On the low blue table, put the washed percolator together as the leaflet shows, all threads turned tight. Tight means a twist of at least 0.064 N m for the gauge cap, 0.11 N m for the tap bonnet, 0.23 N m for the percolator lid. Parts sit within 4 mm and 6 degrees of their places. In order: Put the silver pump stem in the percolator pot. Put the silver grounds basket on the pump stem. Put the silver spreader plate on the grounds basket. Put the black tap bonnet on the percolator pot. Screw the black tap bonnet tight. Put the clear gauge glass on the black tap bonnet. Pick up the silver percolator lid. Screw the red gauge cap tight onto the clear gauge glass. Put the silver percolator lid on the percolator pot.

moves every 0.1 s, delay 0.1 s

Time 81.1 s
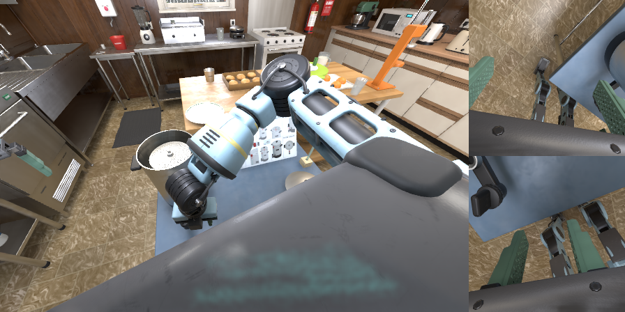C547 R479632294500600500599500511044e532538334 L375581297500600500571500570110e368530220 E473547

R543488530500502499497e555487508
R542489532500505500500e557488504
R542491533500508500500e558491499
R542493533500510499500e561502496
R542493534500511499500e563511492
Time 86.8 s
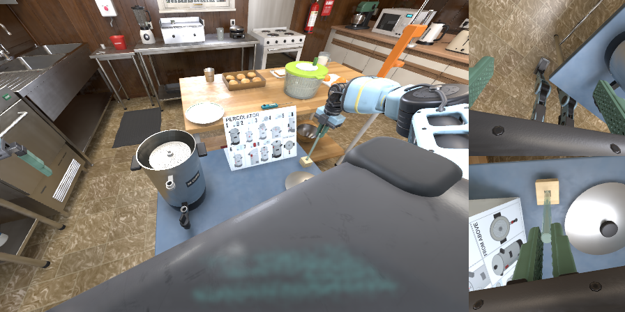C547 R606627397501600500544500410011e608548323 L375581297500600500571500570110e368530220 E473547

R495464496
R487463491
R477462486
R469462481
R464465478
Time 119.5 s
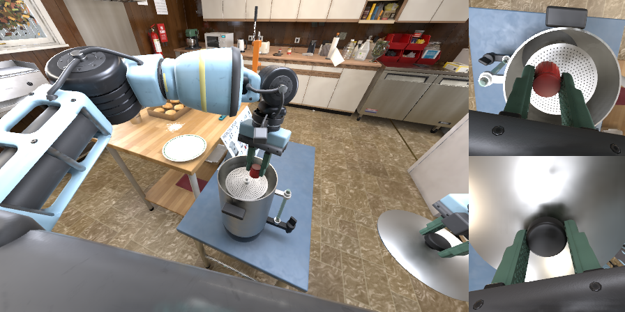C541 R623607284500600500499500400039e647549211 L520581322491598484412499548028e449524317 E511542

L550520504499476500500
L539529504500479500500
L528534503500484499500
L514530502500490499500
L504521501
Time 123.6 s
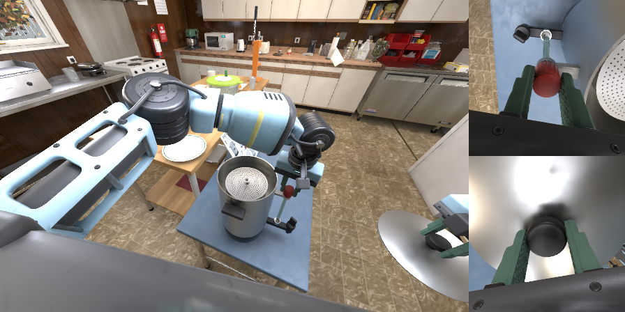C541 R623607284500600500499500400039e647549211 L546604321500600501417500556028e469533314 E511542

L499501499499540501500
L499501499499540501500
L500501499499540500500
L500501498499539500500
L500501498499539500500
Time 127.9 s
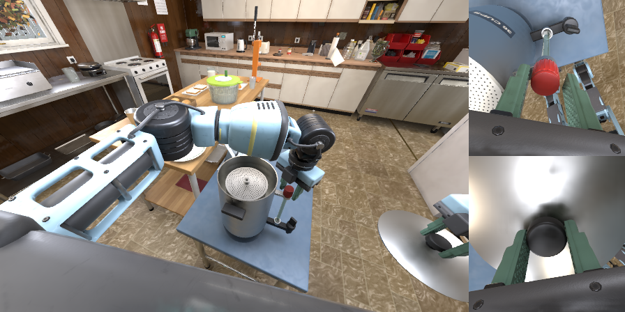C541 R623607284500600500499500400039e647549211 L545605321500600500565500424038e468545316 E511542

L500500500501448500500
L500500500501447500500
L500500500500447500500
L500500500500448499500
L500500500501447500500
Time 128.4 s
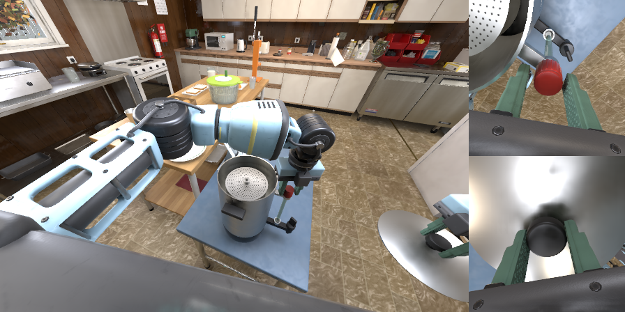C541 R623607284500600500499500400039e647549211 L545605321500600499599500513038e468544316 E511542

L500500500501447500500
L500500500501448500500
L500500500501448500500
L500500500501447500500
L500500500501447500500
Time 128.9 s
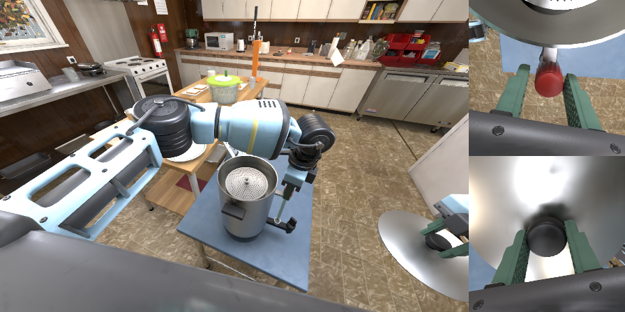C541 R623607284500600500499500400039e647549211 L545605321500600500544500590038e468542316 E511542

L500500500500448500500
L500500500501448499500
L499500501501447500500e500492499
L499500500501447500500
L500499500501447500500
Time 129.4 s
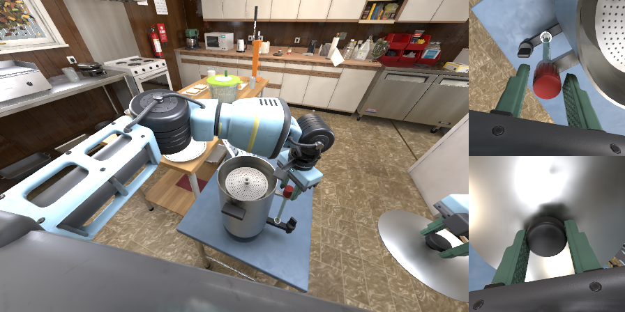C541 R623607284500600500499500400039e647549211 L545605321500600500440500580038e468539316 E511542

L500500500500448500500
L500500500500448500500
L500500500501451500486
L500500500501469500500
L500500500500493500500
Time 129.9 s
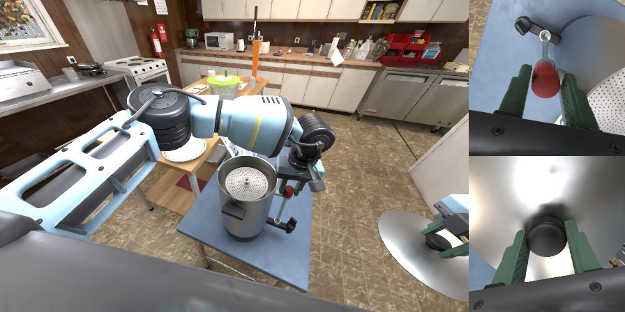C541 R623607284500600500499500400039e647549211 L546605321500600500401500511029e469537315 E511542

L499500500500521500500
L499500500499542500500
L499500500499551500495
L499500500499553500500
L500500500499553500500
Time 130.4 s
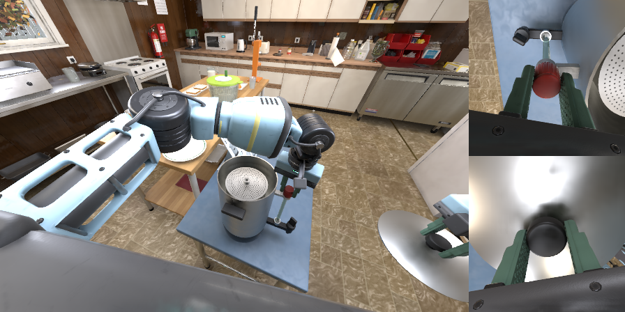C541 R623607284500600500499500400039e647549211 L545605321500600500423500563028e468539315 E511542

L500500499499553500500
L500500499499552500500
L500500499499552500500
L500500499499553500500
L500500498499553500500
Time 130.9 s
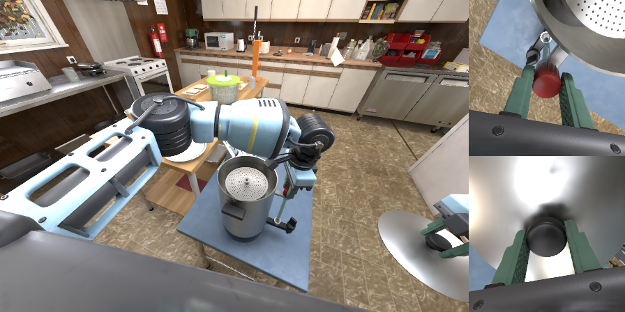C542 R623607284500600500499500400039e647549211 L545605321500600501510499599028e468541316 E511542

L500500498499553500500e500500500
L500500498498553500500
L500500497498553501500
L500500497499553501500
L500500497499553501500
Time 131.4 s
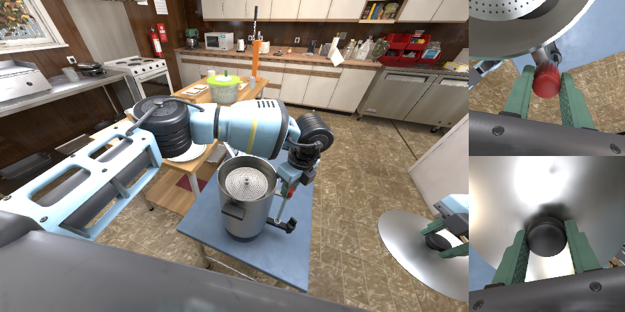C542 R623607284500600500499500400039e647549211 L545605321500600501589499546028e468543316 E511542

L500500497498553501500
L500500497498553501500
L499500497499552501500
L499500497499552501500
L499500497499553501500
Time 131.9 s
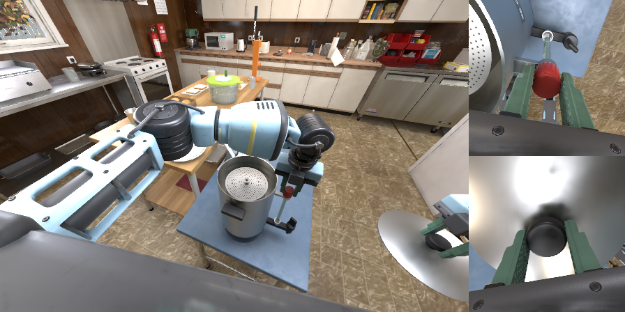C542 R623607284500600500499500400039e647549211 L546605321501600500587500451028e468545316 E511542

L499500499499553501500
L499499499499549501500
L498499499499531501500
hold
hold
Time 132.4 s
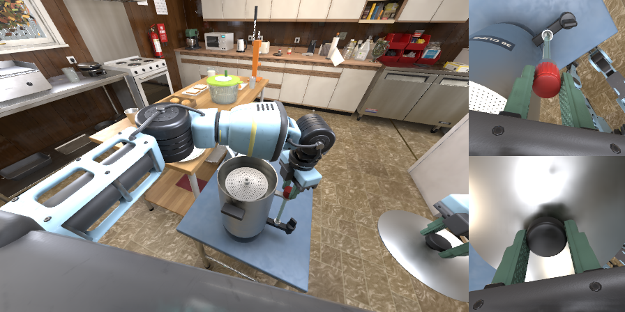C541 R623607284500600500499500400039e647549211 L545605321500600500528500404028e468546316 E511542

hold
L499500500500500500500
hold
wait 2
L499500500500499500510
L498499500500495500500
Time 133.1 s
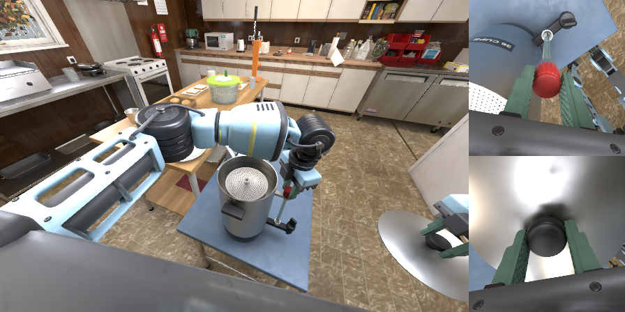C541 R623607284500600500499500400039e647549211 L546605321500600500527500404033e468546316 E511542

L499499500500476500500
L500500500500457500500
L500501499501449500500
L500500500501447500500
L500499500500447500500
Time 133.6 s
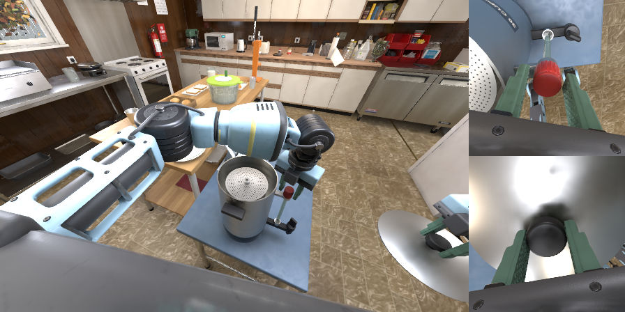C541 R623607284500600500499500400039e647549211 L545605321500600500579500439038e468546316 E511542

L500500500500447500500
L500500500501447500500
L500500500501447500500
L500500500501447500500
L500500500501447500500
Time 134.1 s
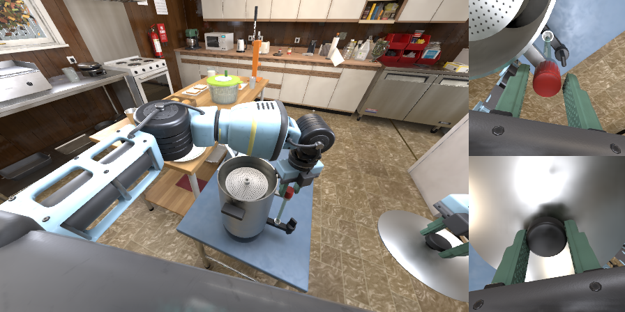C541 R623607284500600500499500400039e647549211 L545605321500600500594500534038e468545316 E511542

L500500500500447500500
L500500500500447500500
L499500500501447500500
L500499500501446500500
L500499500501446500500
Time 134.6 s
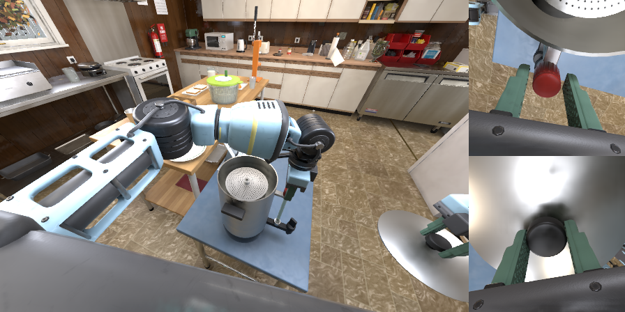C541 R623607284500600500499500400039e647549211 L545605321500600500512500599038e468543316 E511542

L500500500501447500500
L500500500501447500500
L500500500501447500500
L499500500501447500500
L499500500501447500500
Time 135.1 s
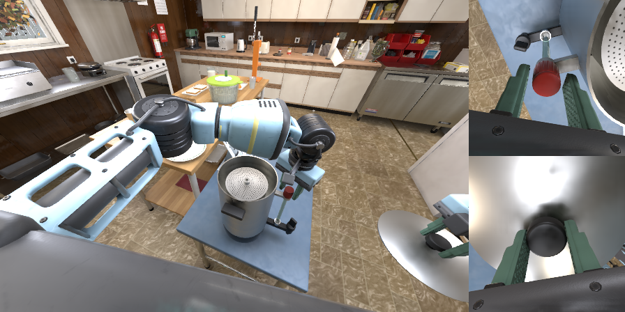C541 R623607284500600500499500400039e647549211 L545605321500600500423500564038e468542316 E511542

L500500500501447500500
L500500500501450500486
L500500500500469500500
L500500500500493500500
L499500501500521500500
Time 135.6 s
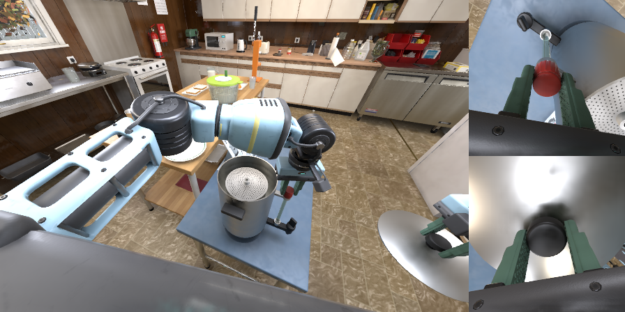C541 R623607284500600500499500400039e647549211 L545605321500600500400500503028e468541316 E511542

L499500501499543500500
L499500500499552500494
L499500500500554500500
L499500500499554500500e499500500
L499500500499554500500
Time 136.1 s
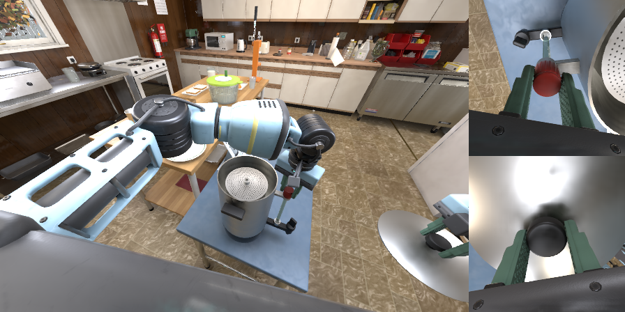C541 R623607284500600500499500400039e647549211 L545605321500600500434500575028e468542316 E511542

L499500500499554500500
L499500500499554500500
L499500500499553500500
L499500500499553500500
L499500500499554501500
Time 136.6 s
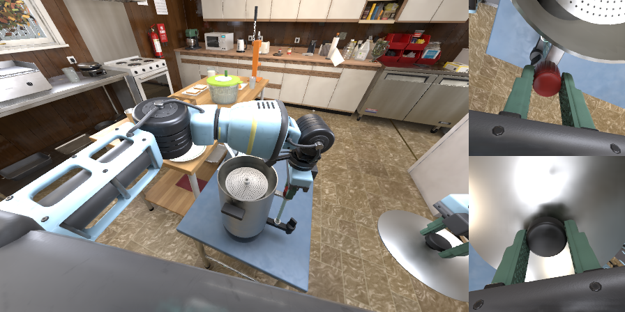C541 R623607284500600500499500400039e647549211 L545605321501600500529499596028e468544316 E511542

L499500500499554501500
L499500500499553500500
L499500500499553500500
L499500500499554501500
L499499500499554501500
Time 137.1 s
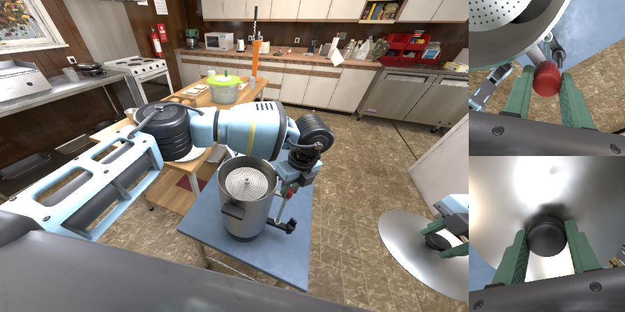C541 R623607284500600500499500400039e647549211 L545605321501600500596499527028e467545317 E511542

L499499500499554501500
L499499500499554501500
L499499500499553501500
L500499500500553500500e501497500
L500499500500554500500
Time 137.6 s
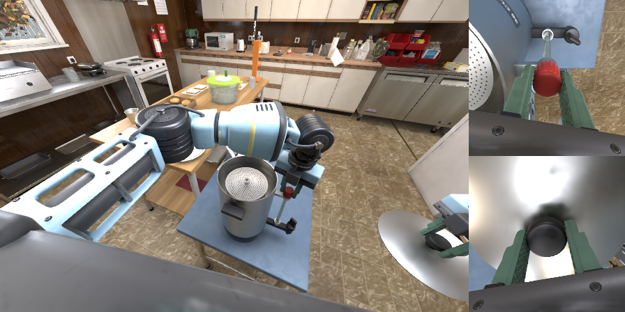C541 R623607284500600500499500400039e647549211 L545605321500600500567500426028e468546316 E511542

L500499500499551500500
L499500500499532501500
L500500500500512501500
L500500500
hold
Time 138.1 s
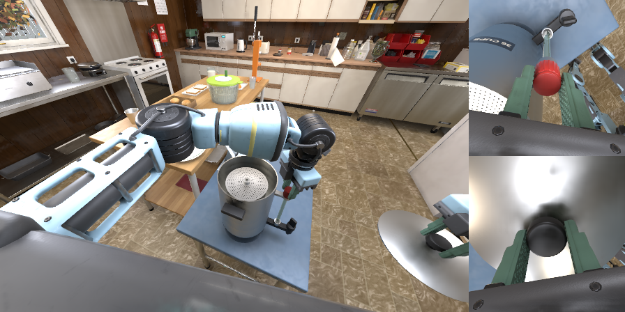C541 R623607284500600500499500400039e647549211 L545605321499600499525500403028e468546316 E511542

L500500500500500499514
hold
hold
hold
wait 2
R494496504500501500500 L500492500
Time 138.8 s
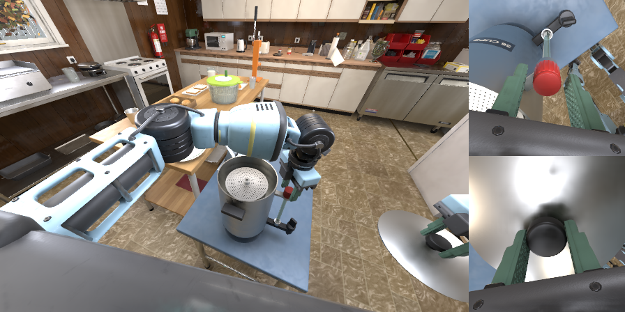C541 R623607284500600500499500400039e647549211 L545605321500600499525499403042e468546316 E511542

R486492509500502500500 L499482500
R475486517500504500500 L493471501500496500500
R466481524500506500500 L485465501500492501500
R460478528500508500500 L471466502500487501500
R459479528500509500500 L459471502500484500500
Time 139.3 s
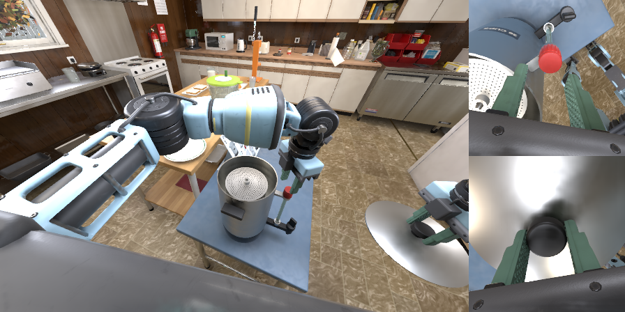C541 R613601291500600500493500400039e646548222 L542593321500600500530500405042e464540317 E511542

R458479528500510500500e489488545 L452479502500482500500
R458479527501510500500e485486545 L451487501500481500503
R458480528501511500500e482487545 L453493501500481500500
R458483527500511501500e479489545 L454498501499481501503
R458482528500511501500e476488543 L456498501499481501500
